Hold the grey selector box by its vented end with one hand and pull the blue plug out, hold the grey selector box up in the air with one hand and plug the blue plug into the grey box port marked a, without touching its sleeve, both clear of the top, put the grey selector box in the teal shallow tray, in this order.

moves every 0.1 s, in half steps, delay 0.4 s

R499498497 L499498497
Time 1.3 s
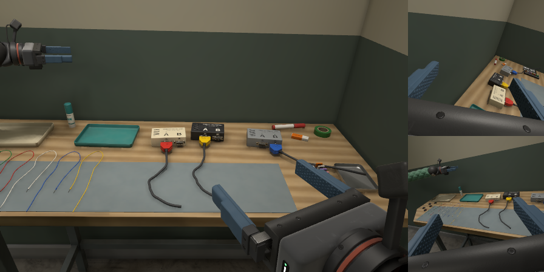C530 R520556323458507590590498543110e500622177 L395565491591509540540499408110e227564425

hold
R500498500
R503500502501502498500
R508502505500504496500
R511502509502506494500e509500508
R514504511503506492500e510502514
R518506513502508489500e511504516 L497498498
R522506518503508488500e515500514
R525506520503510488500e515500514
R528508523502512485500e515500517
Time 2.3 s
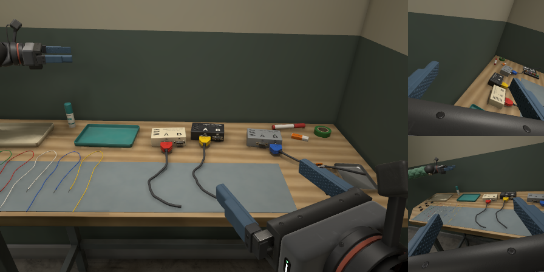C530 R522557324460508591591496540110e501622178 L395565491591509540540499408110e227564425

R530508524502512482500e516502520
R534508529503514481500e518502521
R536508530504514479500e519502522
R540506530503516476500e520502524
R544506532504516474500e520502524
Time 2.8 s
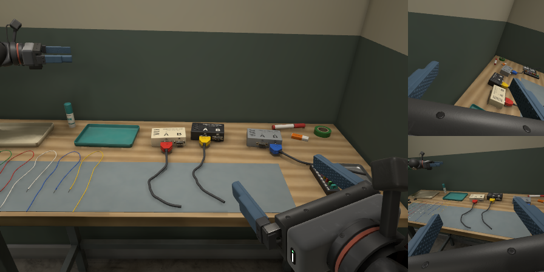C530 R528560330469510594593484533110e503624182 L395565491591509540540499408110e227564425

R545504533505516473500e522500526
R547504534504518472500e522500528
R547500534503520469500e523500531
R548498537505520465500e523500531
R549496538505518463500e525500535
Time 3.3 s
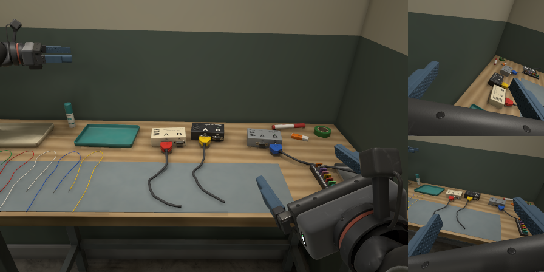C530 R539562338483512598591464520110e507625187 L395565491591509540540499408110e227564425

R549492538505518463500e527498536
R548488537504520460500e527498536
R546486536503520457500e526498538
R545480538504518456500
R542476538504518453500
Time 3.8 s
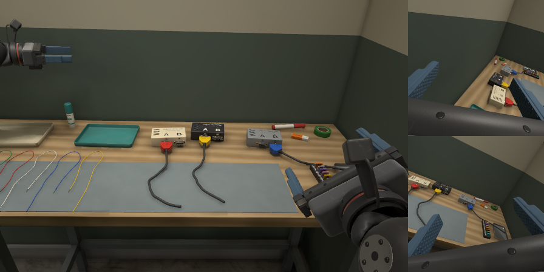C530 R552563349503510599578438504110e513626195 L395565491591509540540499408110e226564424

R539472539503520450500e529496544
R536468537504518448500e527494543
R530464538504518446500e529494544
R525462539502518444500e528494549
R521460542501516442500e526496552
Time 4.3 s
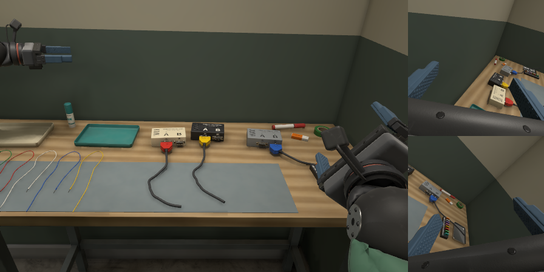C530 R564559360522501598547412491110e519625204 L395565491591509540540499408110e226564424

R516460546504516438500e524496555
R513464551503516436500e525498558
R506468554503514436500e524498560
R502474560501512434500e522498566
R495478563498510435500e521498568
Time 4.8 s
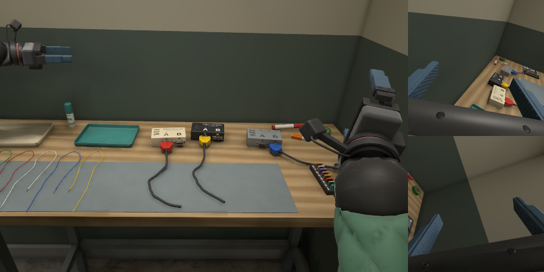C530 R573550371534485593496401485110e526623215 L395565491591509540540499408110e226564424

R488484568500510433500e521498572
R479488574499510431500
R471492579499508431500
R464496579499508431500
R458504582497506430500
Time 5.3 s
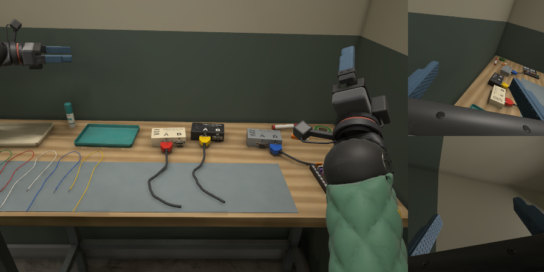C530 R574543387529464589439421489110e532622230 L395565491591509540540499408110e226563424

R452508583496506429500
R445510586497504427500e518476576 L499496494
R440518583497502427500e516478576
R437524585495500426500e516472576
R436530583495498426500e515466573
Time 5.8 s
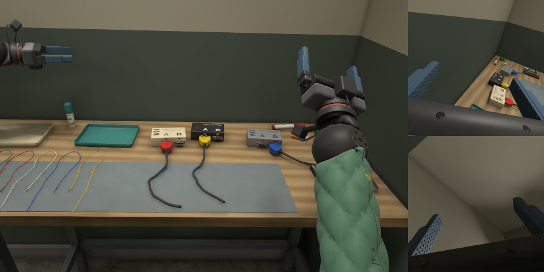C530 R567542409509453588404474496110e537620248 L395565491591509540540499408110e226563424

R436536578496498424500e515462573
R439544575496496424500
R443548571495494426500
R449550565495492426500
R455554559496490429500
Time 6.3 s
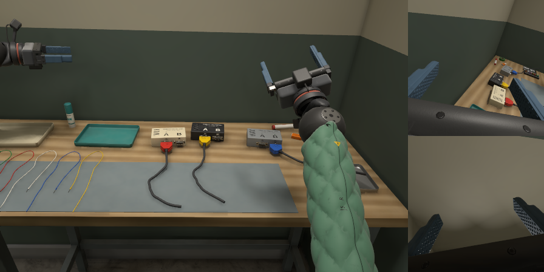C530 R551548433480460589409541497110e541613267 L395565491591509540540499408110e226563424

R460558555494488427500
R469560549493488429500
R478560543492488431500
R486560536492486434500
R497558531491484435500
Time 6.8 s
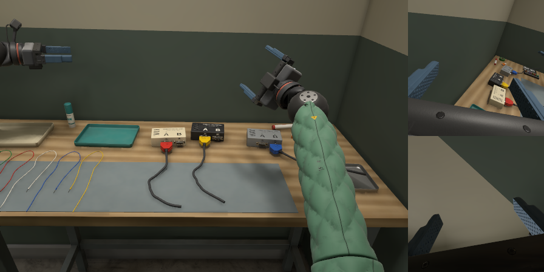C530 R536561452455486588456589491110e545602282 L395565491591509540540499408110e226563424

R506556525488484436500
R514550519488486440500
R522546514488484440500
R530542509488484445500
R535534505485484448500
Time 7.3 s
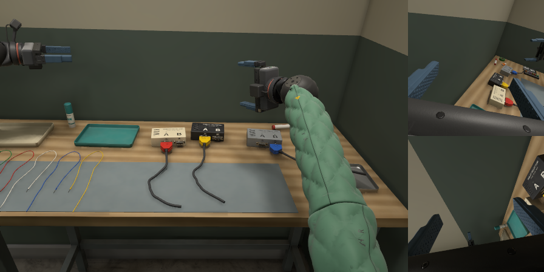C530 R531578464447524581518597484110e547590296 L395565491591509540540499408110e226563424

R539528501486486451500
R543522499485486453500
R546518494485488457500
R545512493485488460500
R547508489486488463500
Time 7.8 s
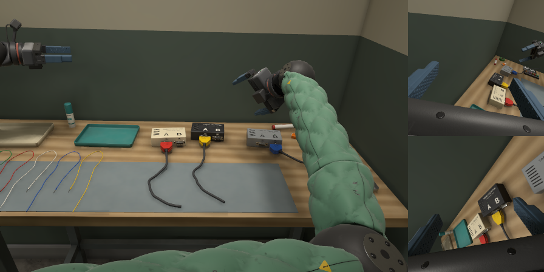C530 R537591469457558569566573480110e547577305 L395565491591509540540499408110e226563424

R547504489486490465500
R547500489485492467500
R542496489488492471500
R539492487487492475500
R535492486488494478500
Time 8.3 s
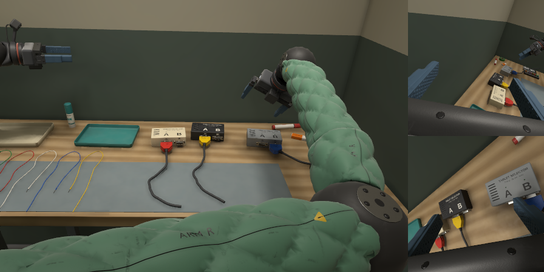C530 R549596468476580556590539483110e547566311 L395565491591509540540499408110e226563424

R532490490490496479500
R529492488492496483500
R524490489494496487500
R518492490495498490500
R514494492495498492500
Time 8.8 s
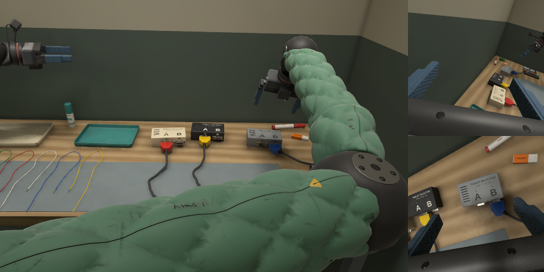C530 R560596466494589544598513487110e546558315 L395565491591509540540499408110e226563424

R509494494496500495500
R505496496
hold
hold
hold
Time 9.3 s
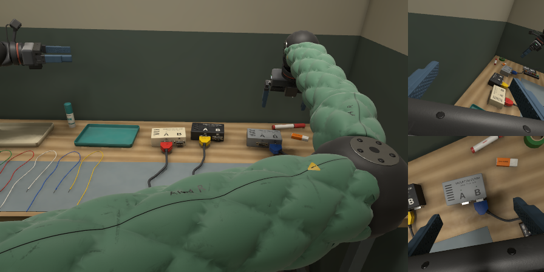C530 R566595464503592539599501489110e546554316 L395565491591509540540499408110e226563424

hold
R500496496
R500494493
hold
R500494496
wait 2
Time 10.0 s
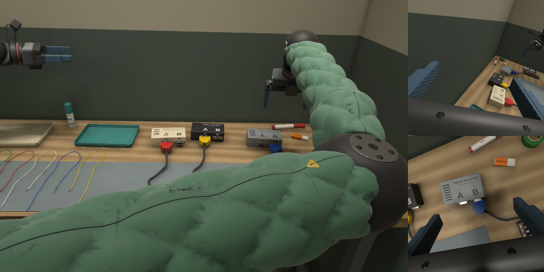C530 R567595464504592538599500489110e546554317 L395565491591509540540499408110e226563424

hold
L502498497
L505496496501500498500
L511494498500502496500
L517492499500504493500
L523490501499504490500e527520524
L528490501499506490500
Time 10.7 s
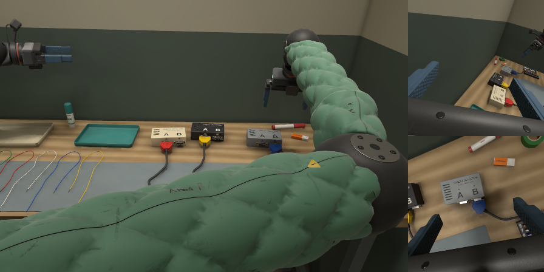C530 R567594463504592538599500489110e546553316 L395565491591509540540499408110e226563424

L535488501500508488500
L543488499501510487500
L550488496500512486500
L555486495500514486500
L563486490499516487500
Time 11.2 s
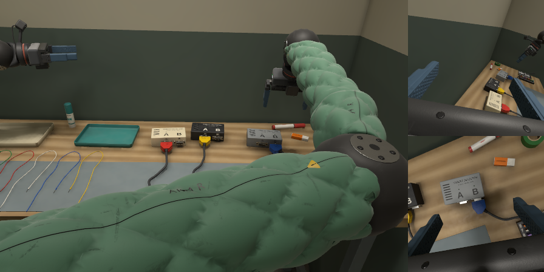C530 R567594463504592538599500489110e546553316 L400564492593503537537496407110e230567427

L571488486499520487500e572522548
L577490480499522490500e574524547
L585498474500526493500e587526550
L591498468499528494500e589524549
L592502463498530499500e595520548
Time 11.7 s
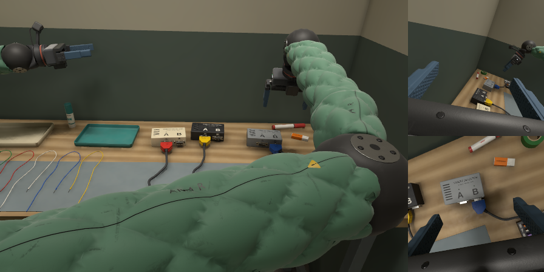C530 R567594463504592538599500489110e546553316 L414561492596491525525491403110e242575436

L599508456498532503500e604514549
L601512453499530509500e608508547
L605516446501532513500e611504544
L602524444503530518500e614498541
L602530444502530523500e617492539
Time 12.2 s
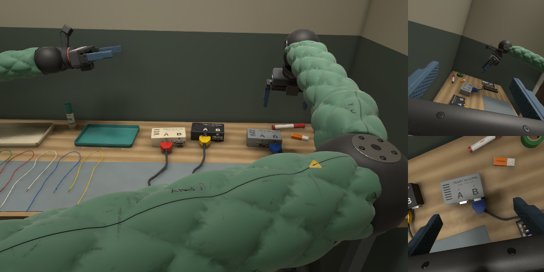C530 R567594463504592538599500489110e546553316 L436561486599485502500489401110e261580447

L599534444503528528500e618488534
L596538445506524532500e618482530
L591540449506520535500e619474525
L587544453509516539500e618474520
L578544462510512540500e616472514
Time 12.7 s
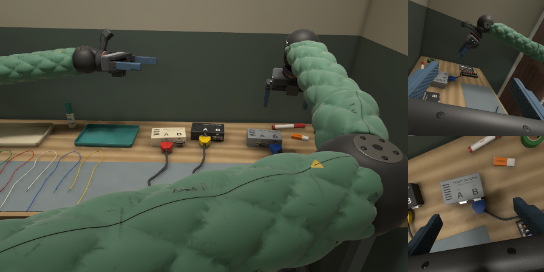C530 R567594463504592538599500489110e546553316 L464567472596498474474487404110e287579457

L572542468512508541500e618468511
L567540476515504540500e614466506
L560538484517500541500e606466501
L555534492518496540500e604462497
L549528498518492535500e599464494
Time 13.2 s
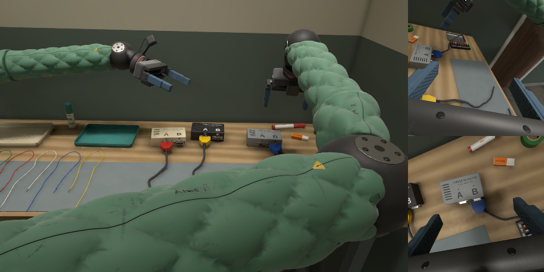C530 R567594463504592538599500489110e546553316 L488580460586530458462482409110e315571463

L541520502519490533500e594466491
L533514507520488529500e583472489
L529510511519488526500e577470487
L525506513518486521500e572474487
L522500514517486518500e563482486
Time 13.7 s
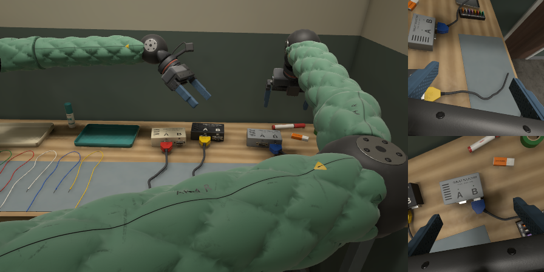C530 R567594463504592538599500489110e546553316 L504590457569563465469483407110e339560464

L516498512515488514500e558484487
L512498510513490513500e553490487
L510492511511492509500
L506494506507494507500
hold
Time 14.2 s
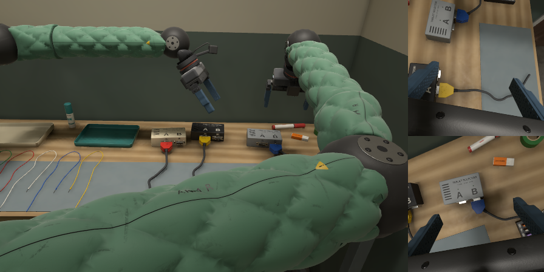C530 R567594463504592538599500489110e546553316 L513593460556581484482493402110e355550461

L498496499502498501500
hold
L498496499
hold
hold
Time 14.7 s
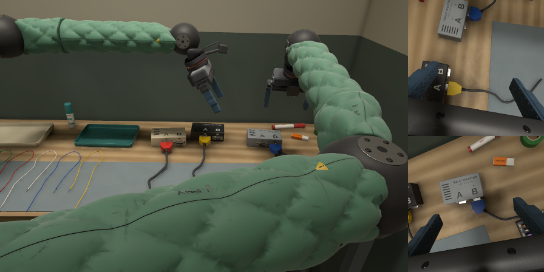C530 R567594463504592538599500489110e546553316 L516593462550587494489500401110e361545459

hold
hold
L494494498
L492494497
L494494498
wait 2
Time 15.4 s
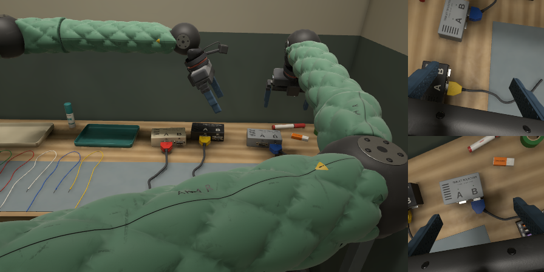C530 R567594463504592538599500489110e546553316 L516593462549587495490500401110e361545459

R498502499500500500497 L505504503
R497510498 L515512510500500500496
R496524500500500500490 L530528519
R497538501500500500480 L544540528501500498495
R497554501 L556552535
R496562500501498498488 L563558540500500500497
